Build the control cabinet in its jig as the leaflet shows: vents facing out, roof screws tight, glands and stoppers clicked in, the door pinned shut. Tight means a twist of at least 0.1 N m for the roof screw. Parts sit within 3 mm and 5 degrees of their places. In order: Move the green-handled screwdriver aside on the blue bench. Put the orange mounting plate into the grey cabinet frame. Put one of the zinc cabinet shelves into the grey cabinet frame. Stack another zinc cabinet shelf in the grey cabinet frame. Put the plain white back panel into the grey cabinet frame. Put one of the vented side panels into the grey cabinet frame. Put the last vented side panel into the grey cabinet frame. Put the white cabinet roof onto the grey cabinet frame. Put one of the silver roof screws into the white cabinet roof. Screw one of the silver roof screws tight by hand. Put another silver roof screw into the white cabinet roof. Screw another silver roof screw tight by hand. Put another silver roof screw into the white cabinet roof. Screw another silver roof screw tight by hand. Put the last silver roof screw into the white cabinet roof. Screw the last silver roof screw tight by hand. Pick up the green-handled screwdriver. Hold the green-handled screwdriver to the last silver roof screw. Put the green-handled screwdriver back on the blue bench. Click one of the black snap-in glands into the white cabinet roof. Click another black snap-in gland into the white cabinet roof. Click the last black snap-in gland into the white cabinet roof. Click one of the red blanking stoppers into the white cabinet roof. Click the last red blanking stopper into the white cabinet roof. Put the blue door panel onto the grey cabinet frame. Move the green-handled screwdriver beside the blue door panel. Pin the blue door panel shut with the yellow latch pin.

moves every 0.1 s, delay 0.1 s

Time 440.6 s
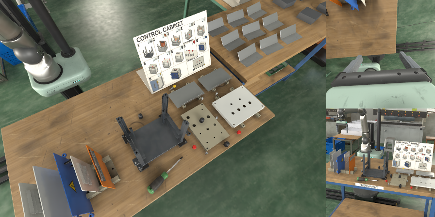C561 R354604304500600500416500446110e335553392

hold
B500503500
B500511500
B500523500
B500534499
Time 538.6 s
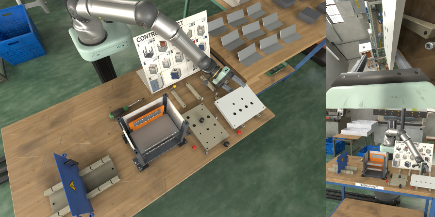C561 R600666370578521441488598518081e484597410

R501493498500500500486
R502493497499500500500
R502492496499500500485
R503492496
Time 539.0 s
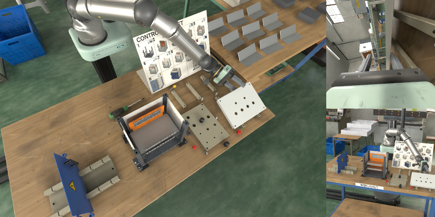C561 R600663369578520441488598518040e483595410

R503492495500500499486
R503493494
R503493494
R502495496499500500500
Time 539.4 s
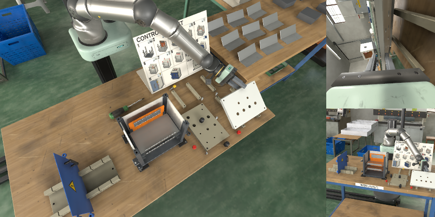C561 R601660367578519441489598518025e483595409

hold
hold
R500500500500500500485
hold
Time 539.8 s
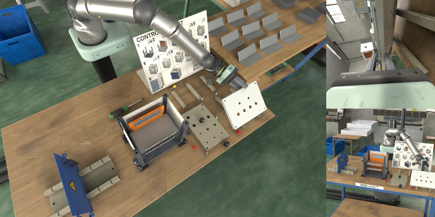C561 R602659366578519441489598517025e483594409

hold
hold
R500500500500500500495
R500500500500500500495
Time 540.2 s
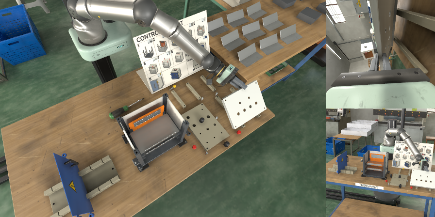C561 R602659366578519441489598517011e483595409

R500500500500500500495
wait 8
R500495500
R500490500
R500483500
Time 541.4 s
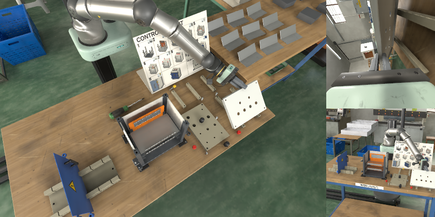C561 R602657366578519441489598517010e483594409

R499480500
R499478500
R500476500
R501476500
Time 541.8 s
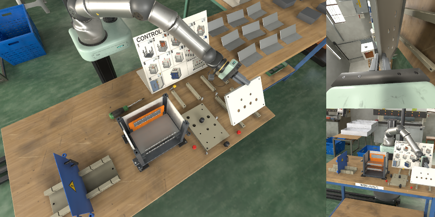C561 R602649366578520441489598518010e481588409

R500478501
R500483500
R500489500
R500494500
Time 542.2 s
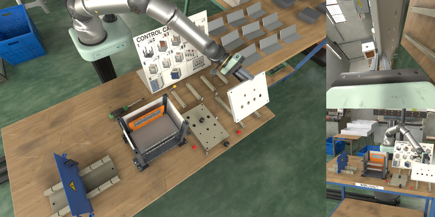C561 R602641366578520441489598518010e479582410

hold
hold
hold
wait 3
R498492500498500499500
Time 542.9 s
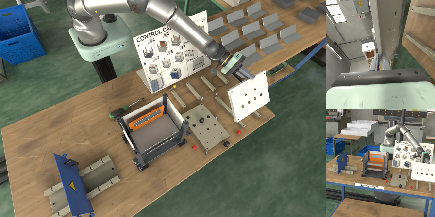C561 R602640366578520441489598518010e479581410

R495484499497500498500
R490476498496500497500
R485472497495500497500
R477469494493500496500e484472500
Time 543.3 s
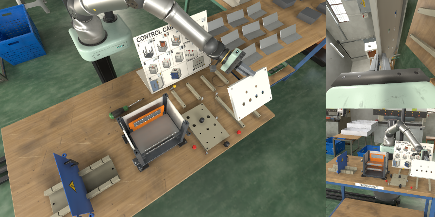C561 R598631365579514440492599513010e475574410

R471471491492500495500
R466476489492500495500
R463480487492500495500
R462481487492500495500
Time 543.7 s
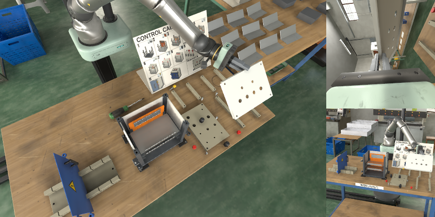C561 R583620361580502439499600501010e466563408

R462481487491500494500
R461481487491500494500
R461481486492501495500
R461481486492501495500
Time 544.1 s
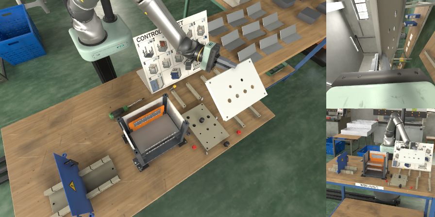C561 R568613356579490440506599491010e459556406

R462482487491500494500
R461485486492500494500
R460487485493500495500
R460489485493500496500
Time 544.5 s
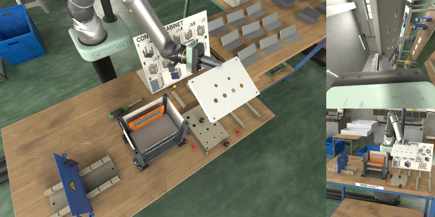C561 R548605350578476442514597479010e448549403

R459492484493500496500
R459494484494501496500
R459497484495501497500
R460500484496500497500
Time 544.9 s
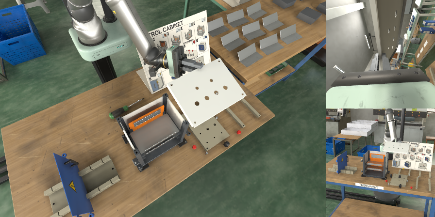C561 R532603345577469444518594472010e443547401

R460502483496500497500
R460504482496500498500
R460505483497500498500e489501491
R460505483497501498500
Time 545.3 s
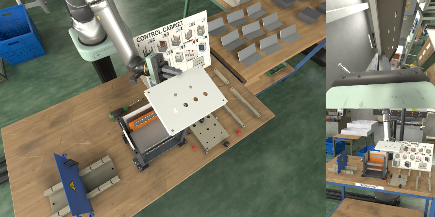C561 R514604338576464446521592468010e436546397

R461505484496501498500
R461505484496500498500
R463507485497500498500
R470511488
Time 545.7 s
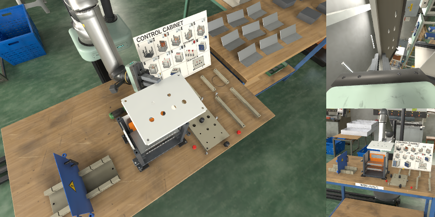C561 R497607331575460448523590464010e430548392

R479515491498500499500
R489519495498500499500
R495521497
R499517499
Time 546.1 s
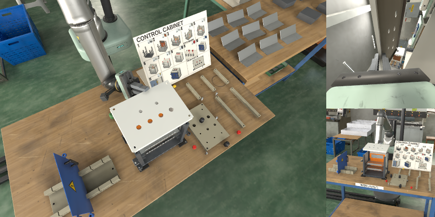C561 R489615328575458448524590463010e428553386

R500512500
hold
hold
R500499500499500499500
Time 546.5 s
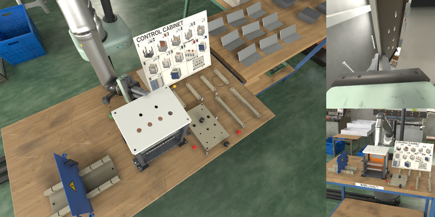C561 R489619328575458448524590463010e429557382

hold
hold
hold
hold
R501504500
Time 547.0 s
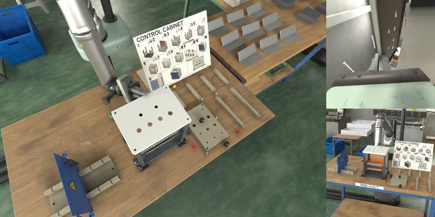C561 R489619328574458448524590463010e430558382

R501508499
R501510499
R500509499498500499500
R500508500
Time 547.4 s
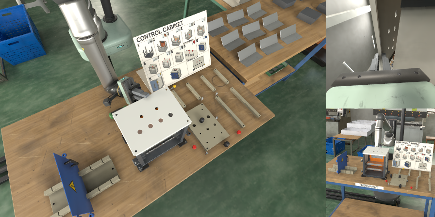C561 R489622327574458448524589463010e430560380

R500508500e506506497
R500506501
R500505501
hold
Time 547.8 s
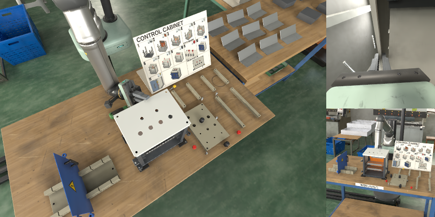C561 R489626328574457448525589462010e432564378

R500500500
hold
hold
R500499500500500500500
hold
